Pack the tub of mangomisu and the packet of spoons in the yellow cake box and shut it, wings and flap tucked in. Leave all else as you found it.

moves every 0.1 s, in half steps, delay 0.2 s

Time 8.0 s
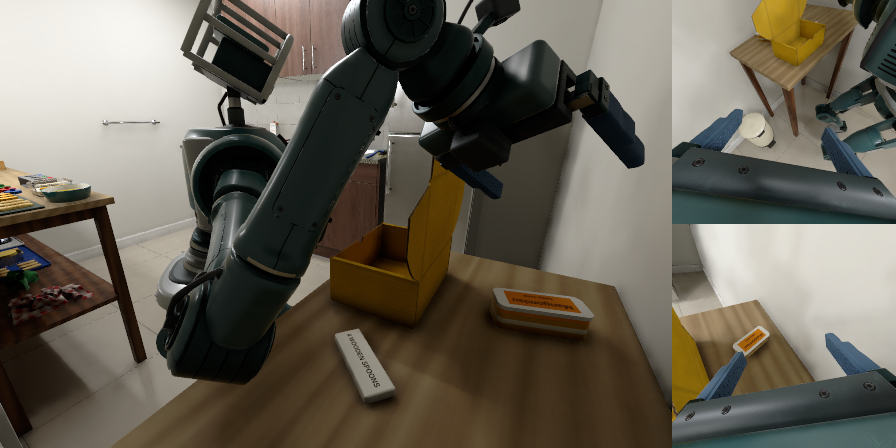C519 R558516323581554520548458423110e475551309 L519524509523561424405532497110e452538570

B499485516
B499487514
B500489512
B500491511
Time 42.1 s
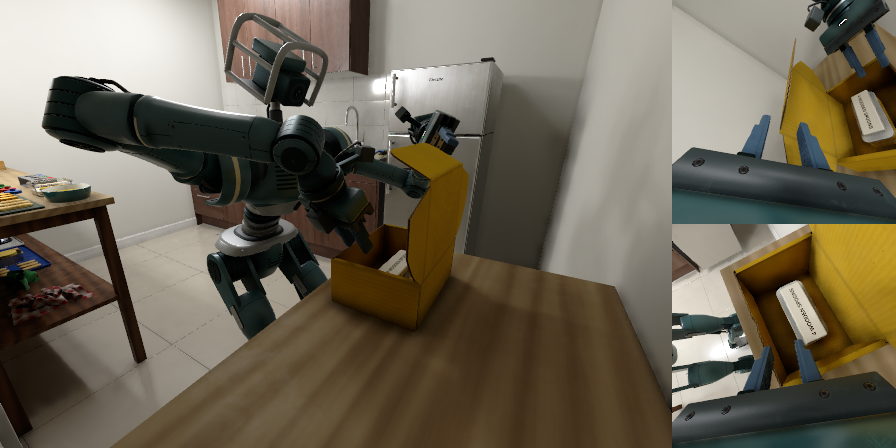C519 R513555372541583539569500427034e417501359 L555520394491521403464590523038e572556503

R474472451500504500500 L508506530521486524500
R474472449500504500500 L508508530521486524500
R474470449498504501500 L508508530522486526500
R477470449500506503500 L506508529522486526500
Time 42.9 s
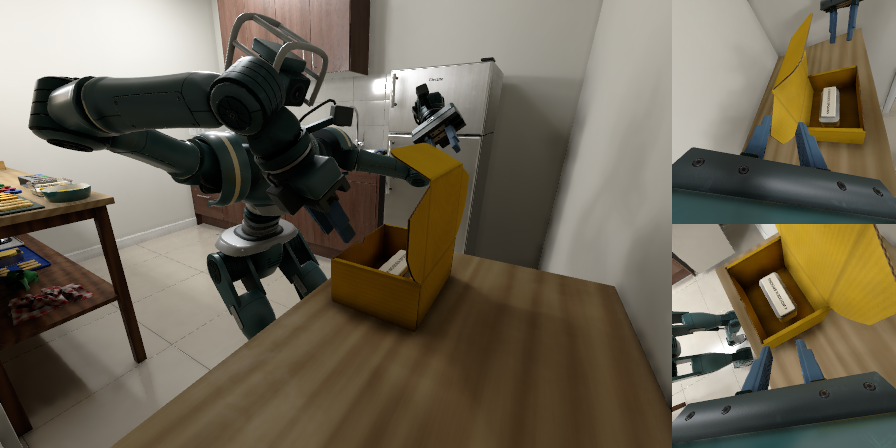C519 R504541351543583536564500423034e411501360 L560522409494549413427558537034e575547510

R523468451500512500500 L510508515521482524500
R533468456500512500500 L512508511521482521500
R538470459500512497500 L512508505521482521500
R539474463500512497500 L516508500521480521500
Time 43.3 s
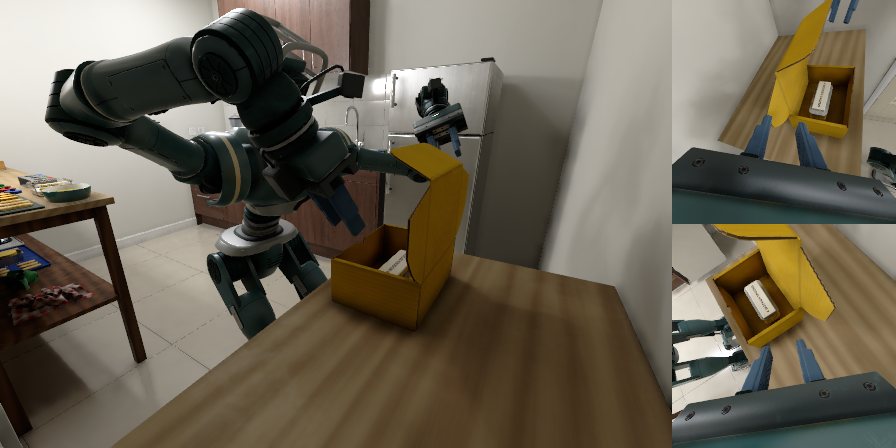C519 R507534341546583533559500419034e417499360 L562524412495559420415540535034e576543509

R533478468500510500500 L516510494521478521500e496482471
R529482475500508500500 L516510491521478519500
R521488482499506498500 L518508490521478519500
R514490488499504498500 L516508488521478519500
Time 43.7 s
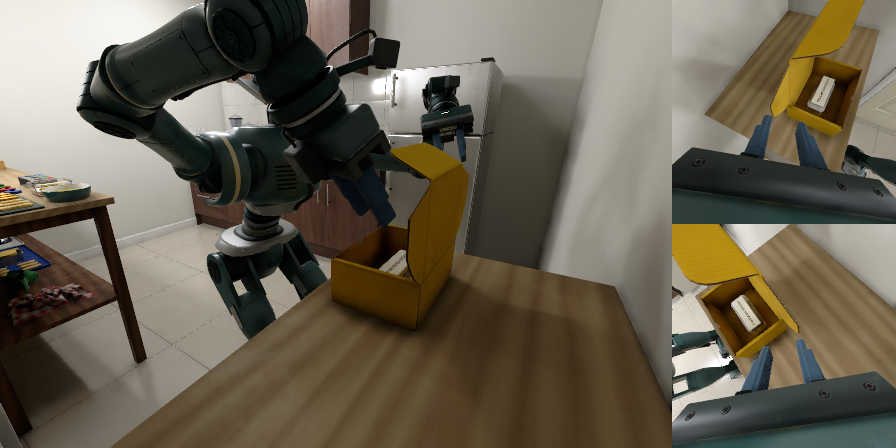C519 R516528333549582530551500414034e428496361 L566526412496572430405518525034e576539505

R508494493 L515506490517478517500
L512506492515482514500
L507504496509490508500
hold
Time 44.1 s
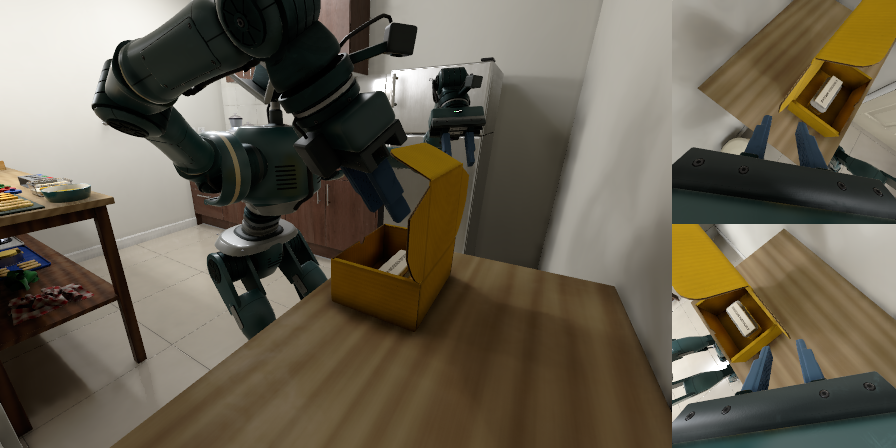C519 R519527331550582528549500413034e433496361 L569528410496580441401503511034e575534499

hold
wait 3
L500502500
hold
hold
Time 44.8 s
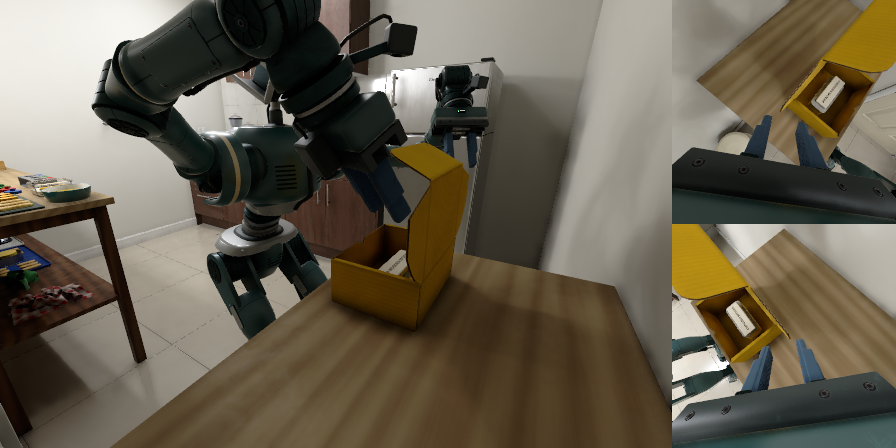C519 R519526331550582528549500413034e433496361 L570528410496582443400500508034e574532497

hold
R508512501500502500500 L499510490
R517526504 L500524479
R524538506500502500500 L500536466499502498500
R527540506499502498466 L499540459
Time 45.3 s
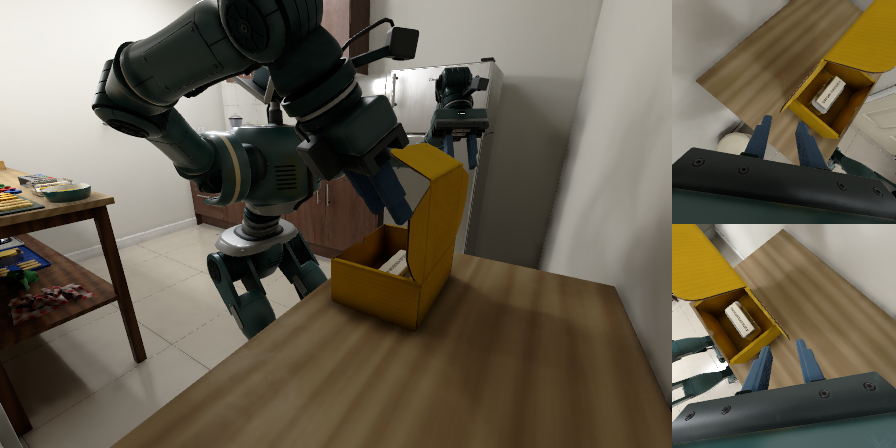C519 R519527331550582528549499413034e433496361 L570529409496582443400500508034e574533497

R523538512 L497538463
R516532515 L493534474500502500466
R501518523 L481522487
R490506528 L470510496
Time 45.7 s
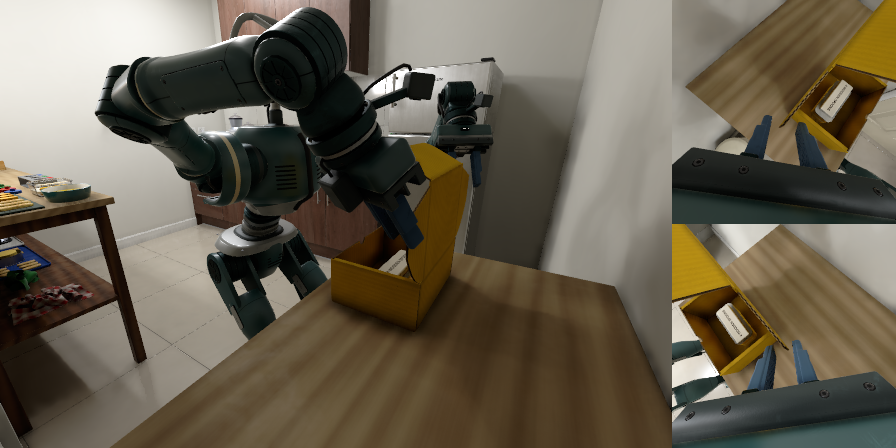C519 R524535333551582527548499412024e435498360 L570537401496582443400501509034e573536493

R485502529 L466502503
R487500525 L470500502
R493500519 L482500500
hold
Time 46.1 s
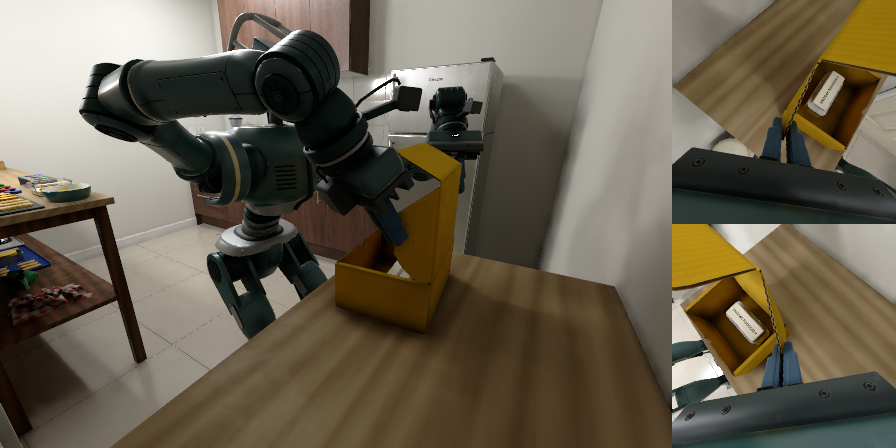C519 R523538338551582527548499412002e430497360 L564540400495582443401501510008e572538492

hold
hold
R498500510502508499500 L493500498500488500500
R495500515503520500500e470498502 L489500496498476501500
R494500518503528500500 L486500496498468501500
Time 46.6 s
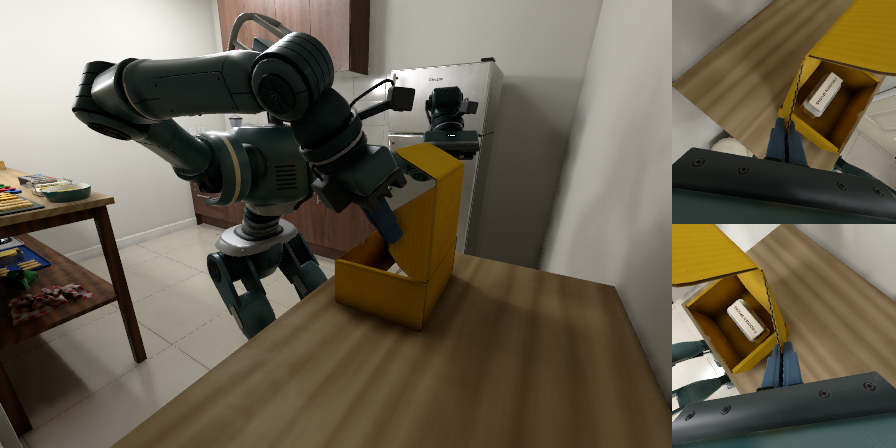C519 R522538339551582526547498412002e427497360 L562540400495582443400501509002e572539492

R494500518503532500500 L486500496498466501500
R496500520503534500500 L485500497498464501500
R497500521503534500500 L485500495498464501500e490496477
R497498521503536500500 L485500495498464501500e487496469
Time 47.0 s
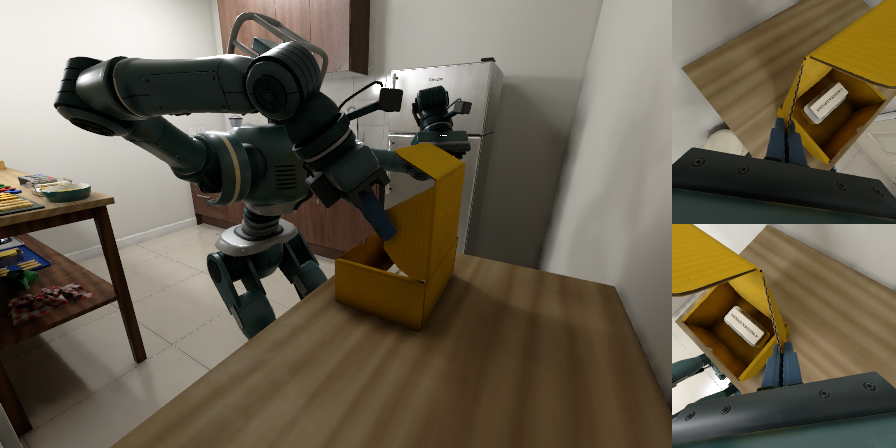C519 R521538342555582517532499405002e420495362 L560540400506582443400501491002e572538491

R500498521501534502500 L483500493498464501500e485492468
R501498520501534502500 L483500493498464501500e488484474
R503500521500534500500 L485500492498464501500e488472474
R503500521502534499500 L484500490497464500500e489466475
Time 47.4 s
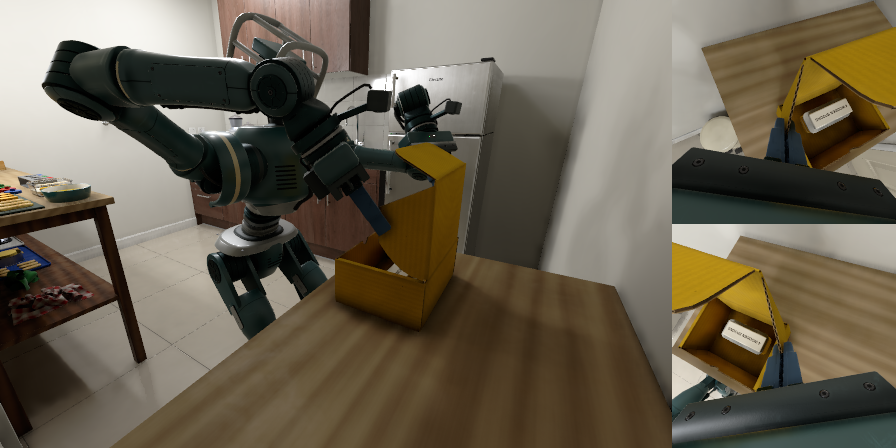C519 R520538347558581501503499400002e415489366 L557540399522582447408500462002e570536485

R501500523500534497500e506458532 L484500490496464498500e487462479
R504502523499534496500e508462530 L484502490495466497500e487458479
R503506524498534491500e508470530 L482504492493466495500e484462479
R501506523495532488500e509466535 L481504493491468492500e482462479
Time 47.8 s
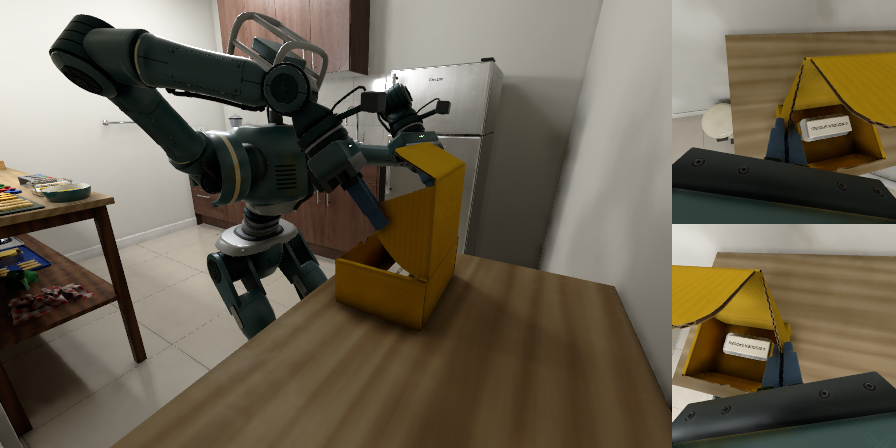C519 R520538351557581486477499403002e416480373 L553540397536581454421500438002e567529480

R498508523494530487500e512464538 L479506494488470489500e482466479
R497512521493526482500e512466538 L480510496485472486500e481470482
R493516519490522479500e506480522 L480514499484476482500e483470483
R492522518489516478500e492508491 L483516502482484479500e485474489
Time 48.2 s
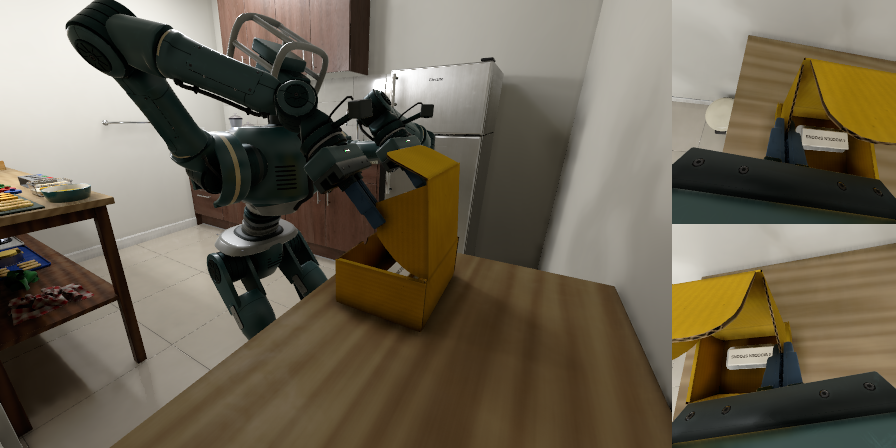C519 R520540356558575469454499411002e418473380 L549541396552576461439500421002e564521475

R489524515487510476500e479542455 L484518503482490476500e488476492
R489528512486504475500e469570431 L485522505481494472500e488476492
R488530508485498473500e470584428 L485524507481500469500e485474492
R490526506485496476500 L487522509482502470500e484472490
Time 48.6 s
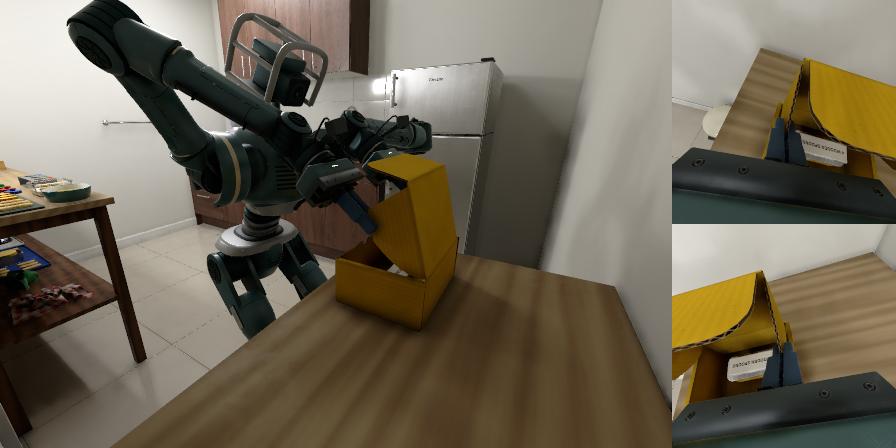C519 R518543359564563456444500417002e416474379 L546544396565565461450499414002e560515473

R491522505487496482500 L491518508486504475500e481470490
R495514504492496491500 L494512505491504484500e482476492
R497506503497496497500 L497506503
L500500500499500496500
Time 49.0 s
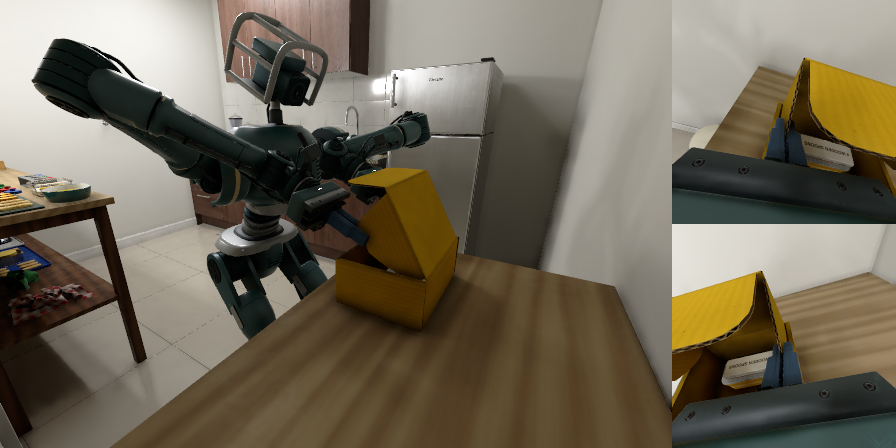C519 R516548361575543450444502417002e412491365 L543549398577545454450497414002e557510471

hold
L500500500499500498526
hold
L501500502e494488500
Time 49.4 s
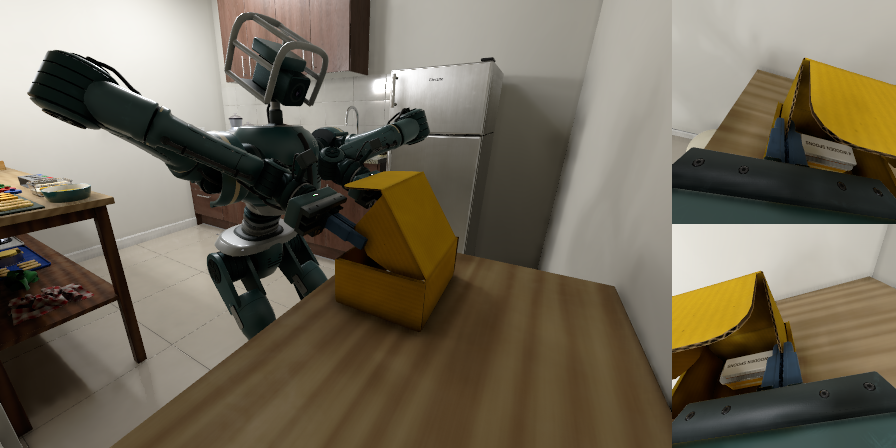C519 R515550361577538450445501416002e411493364 L542550398578541452448498414002e556508471

Le490478501
L503500503
R500502500 L495502507504500505500e494480505
L483504514510502512500e491470508
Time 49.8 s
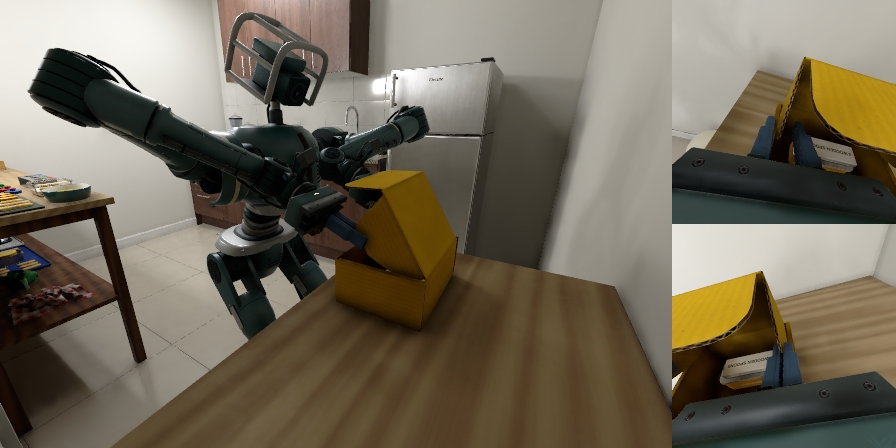C519 R515550361577539450446501416002e411492365 L543550398578540452448498414028e555506471

L472506519516502521500e496474511
L464510523519504528500
L463512527522504531500
L464510531523506530500
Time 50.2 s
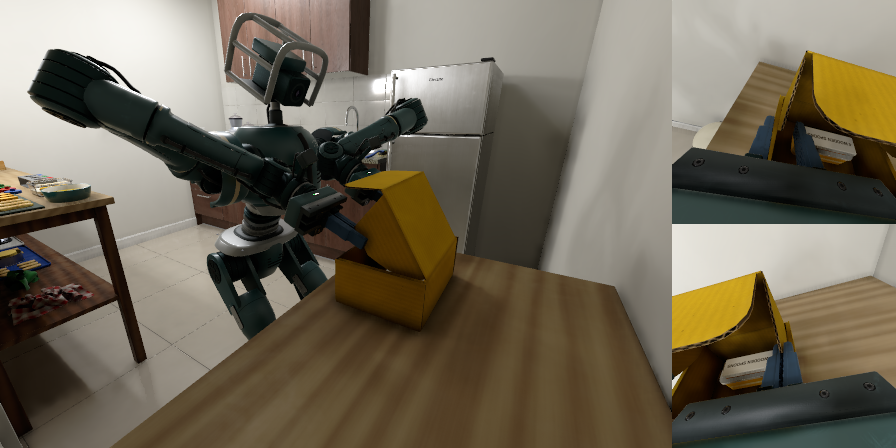C519 R515550361577539450446501416002e411493365 L539551401574549454448499415028e554501472

L481500543522510526500
L509486559521516519540
L527472559519524513540
L530464543518528511540
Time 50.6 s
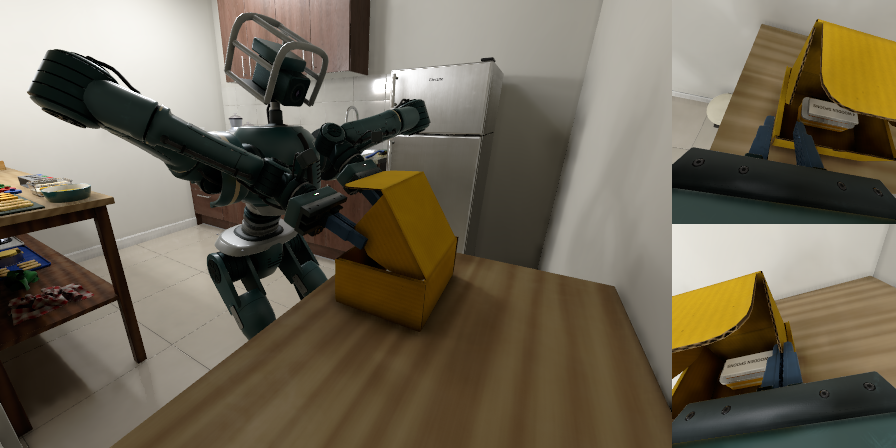C519 R515550361578539450446501416002e411493365 L532552408559570460443501418028e558502477

L522458523516530512540
L517454504515532511540
L515452495513534512535
L513452491513534512500
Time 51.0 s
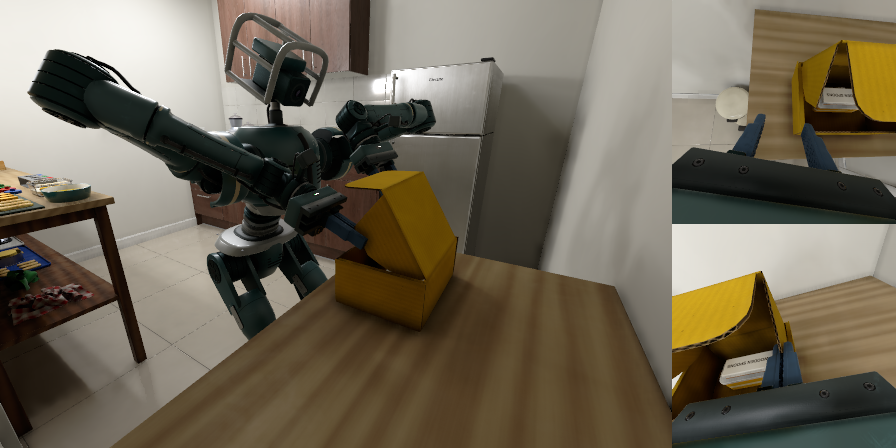C519 R515550361577539450445501416002e411493365 L538545418543581460428504431056e567502493

L512452492515532511500
L512452492515532511500
L512454492513534512500
L511458491510534512500
